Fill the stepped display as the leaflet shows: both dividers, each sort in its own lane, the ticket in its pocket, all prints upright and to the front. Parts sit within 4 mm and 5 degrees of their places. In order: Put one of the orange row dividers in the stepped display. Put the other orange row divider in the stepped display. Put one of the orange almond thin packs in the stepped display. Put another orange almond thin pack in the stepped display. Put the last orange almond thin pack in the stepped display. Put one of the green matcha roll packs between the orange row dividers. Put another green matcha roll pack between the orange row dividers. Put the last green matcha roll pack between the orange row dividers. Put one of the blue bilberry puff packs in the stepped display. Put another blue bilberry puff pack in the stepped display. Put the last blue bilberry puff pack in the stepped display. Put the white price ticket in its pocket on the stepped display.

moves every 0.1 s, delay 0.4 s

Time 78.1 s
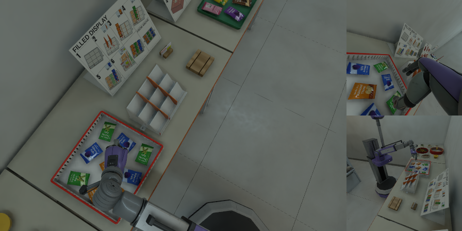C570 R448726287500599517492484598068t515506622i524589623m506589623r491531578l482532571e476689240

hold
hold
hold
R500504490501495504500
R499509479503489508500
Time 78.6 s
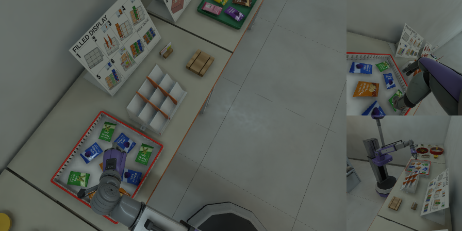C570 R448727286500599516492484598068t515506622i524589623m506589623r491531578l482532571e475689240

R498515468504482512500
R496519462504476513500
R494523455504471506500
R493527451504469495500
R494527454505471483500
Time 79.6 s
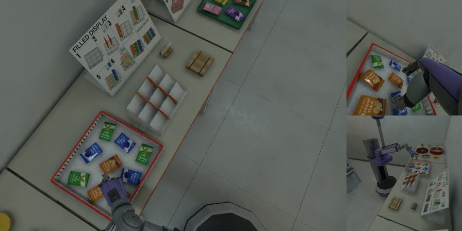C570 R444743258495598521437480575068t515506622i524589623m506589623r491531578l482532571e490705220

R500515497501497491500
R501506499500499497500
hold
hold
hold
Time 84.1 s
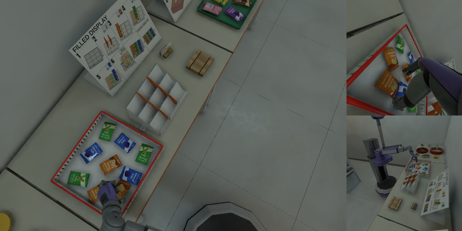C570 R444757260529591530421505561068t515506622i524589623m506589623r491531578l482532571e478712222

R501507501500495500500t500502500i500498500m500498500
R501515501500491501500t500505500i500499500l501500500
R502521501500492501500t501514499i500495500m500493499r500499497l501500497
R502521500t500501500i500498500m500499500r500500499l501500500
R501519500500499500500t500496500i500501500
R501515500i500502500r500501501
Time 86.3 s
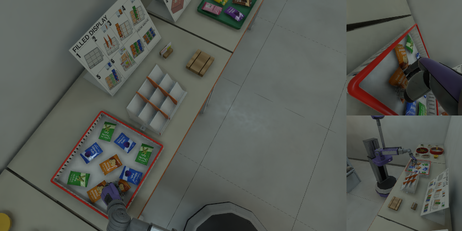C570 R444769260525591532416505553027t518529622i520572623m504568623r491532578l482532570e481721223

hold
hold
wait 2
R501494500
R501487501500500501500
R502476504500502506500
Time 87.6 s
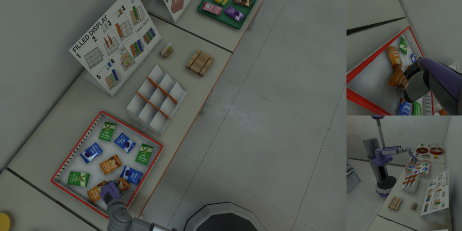C570 R445759263516594530418496557025t518528622i520569623m504566623r491532578l482532570e486713226

R513459565496525523500
R512459567496526517500
R512460568496528514500
R512461568496528513500
R513463569496529514500
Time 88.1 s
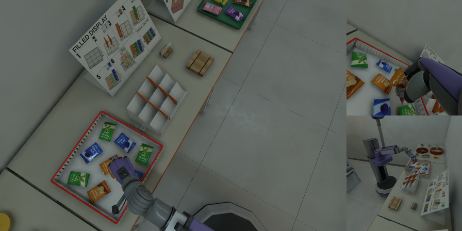C570 R449739287476594524452467581025t518528622i520569623m504566623r491532578l482532570e498705243

R515465568497528518500
R516468568498528524500
R517475563499526530500
R518484554500523532500
R517499537501517528500
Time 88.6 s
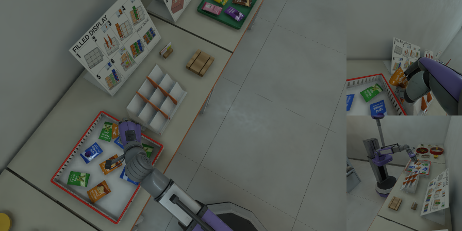C570 R454720320465589530501468595025t518528622i520569623m504566623r491532578l482532570e492692265

R514510521501511520500
R509511508501505511500
hold
R502500500
hold
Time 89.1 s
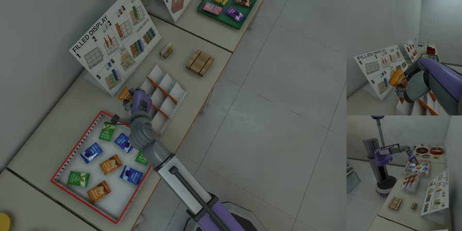C570 R461712345442568545546482587025t518528622i520569623m504566623r491532578l482532570e496693280

hold
hold
hold
hold
R501501501
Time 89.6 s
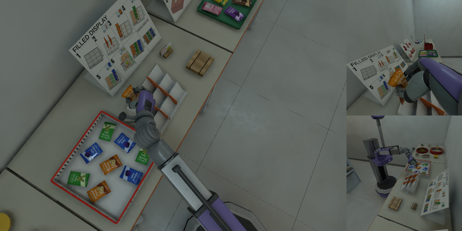C570 R462714347439564547550485585025t518528622i520569623m504566623r491532578l482532570e497695280

R498512504500501500500
R496526508
R497540509
R501549508
R507549503
R511543499
R510530496
R507518497
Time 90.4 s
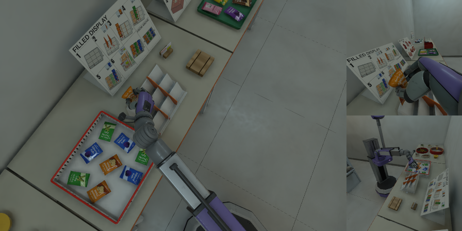C570 R460726350440564548551484585025t518528622i520569623m504566623r491532578l482532570e495707283

R504508499
hold
hold
hold
hold
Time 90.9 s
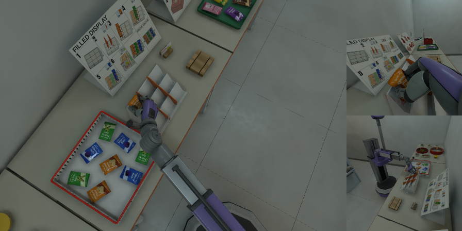C570 R464743349440564548551484585024t518528622i520569623m504566623r491532578l482532570e499719282

Rt499494500i501503500m500507500
hold
hold
Rt499497500
Rt499495500
Rt498494500m501501500
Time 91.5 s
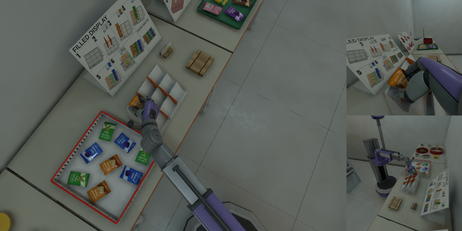C570 R464743349440564547551485585032t517525622i521572623m504571623r491532578l482532570e499719282

Rt498492500m501502500
Rt497492500
Rt497492500m500503500
R500500499
Rt497494501m499502501
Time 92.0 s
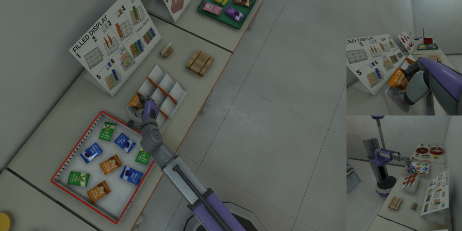C570 R464743349440564547551485585035t517523622i521572623m504572623r491532578l482532570e499719282

Rt497495502m498501501
Rt496496502m498500501
R501499499t500497500i503504500m503503500
R503497498t500497499m504504499
R506493496t500496499m504504499
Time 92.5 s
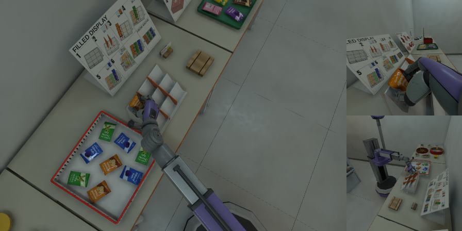C570 R464742349440564547550485585037t515521622i521572623m504574623r491532578l482532570e499719282

R510490494m501501499
R512488494m499500500
R512488494t500501500
R508491495
R505495497
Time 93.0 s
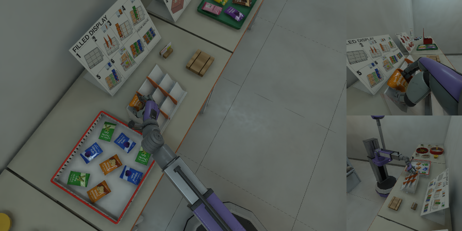C570 R466741348440564547550485585044t515518622i524576623m507577622r491532578l482532570e501717281

Rm500499500
hold
hold
R501492488499498492500t500496500i500505500m500504500
R500487474498495484500t500492500i500508500m500508500
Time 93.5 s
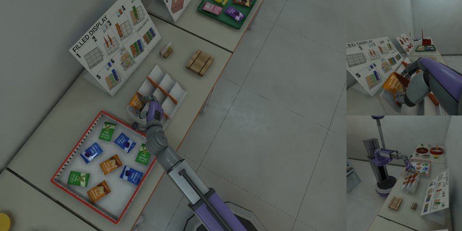C570 R469738346440564547551485585043t515519622i524576623m506577623r491532578l482532570e504715279

R490486456497491477500t500489500i500510500m500511500
R478492446496488473500t500491500i500509500m500509500
R469498440496485474500i500505500
R466501439497483479500
R465504439499482484500
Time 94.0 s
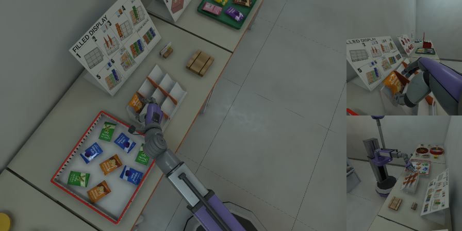C570 R468734337450575543542478588057t515511622i524584623m506584623r491532578l482532570e502709272

R465506440500482488500
R464507441500481491500
R464508441499481492500
R463509441498481490500
R463511442497481487500
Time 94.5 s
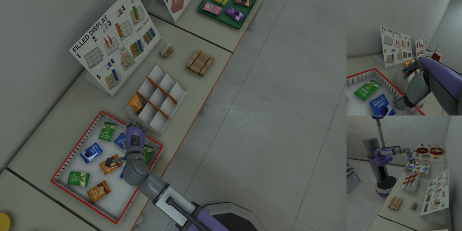C570 R453736308468590530509471595068t515506622i524589623m506589623r491532578l482532570e490705252

R462512444495482481500
R461515445494483475500
R463518451492484470500
R468522459492486468500
R479524473493490475500
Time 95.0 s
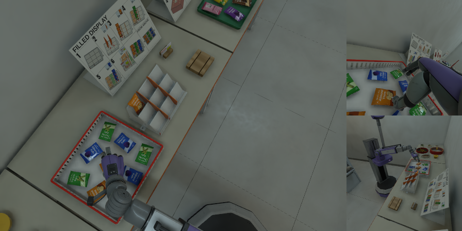C570 R435741279480596519474476593068t515506622i524589623m506589623r491532578l482532570e478705234

R488524485495494483500
R495517494497497491500
hold
hold
hold
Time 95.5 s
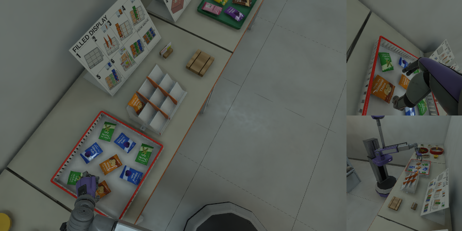C570 R423752262521597509451503587068t515506622i524589623m506589623r491532578l482532570e453706227

hold
R500512496500496501500t500501500i500497500m500499500
R500524493500492501500t500506500i500495500m500496500r500499498l500500499
R500529494500493501500t500501500i500499500m500499500r500500499l500500501
R500525497m500499500
R500520499
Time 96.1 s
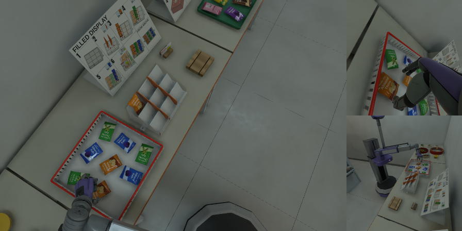C570 R422755261523597508449505586067t515506622i524588623m506589623r491532578l482532570e452708227

R501516500
R501508500
R501503500
hold
hold
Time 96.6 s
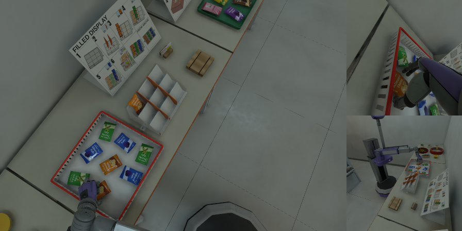C570 R422767259522597510444505583064t515508622i524587623m506587623r491532578l482532571e453718226

hold
Rt502514500i497487500m498491500
Rt503522500i498494501m497493502
Rt503520499i499494500m498493501
Rt502513499i500494501m500492501
Rt501506499i500491500m500490500
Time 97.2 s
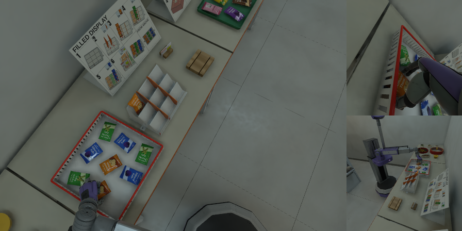C570 R422768259522597510444504583059t515510622i523584623m505585623r491532578l482532571e453719226

Rt500502500i499492500m500490499
Ri499490499m500491498
Rm500494499
Rt500501500
hold
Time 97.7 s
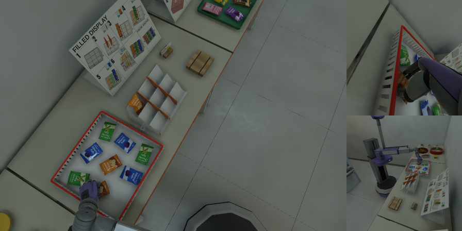C570 R422768259522597510444504583028t518529622i522573624m504571624r491532578l482532571e453719226

hold
hold
R501493500
R502487501500500501500
R505476504501502505500
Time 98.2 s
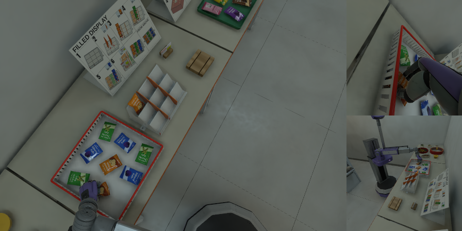C570 R422768259522597510444504583024t518528623i521567623m504566623r491532578l482532571e453719226

R509468510502504512500
R518462524504509522500
R528462538505513531500
R536465550506516533500
R538468556505518529500
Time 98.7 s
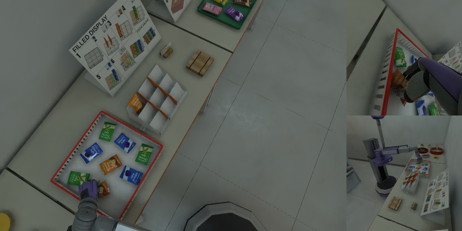C570 R423761261516598510446500584023t518528623i521566623m504566623r491532578l482532571e457713227

R538470561504520523500
R537473562503521517500
R537475564502521512500
R537476565500521510500
R537478564500521511500
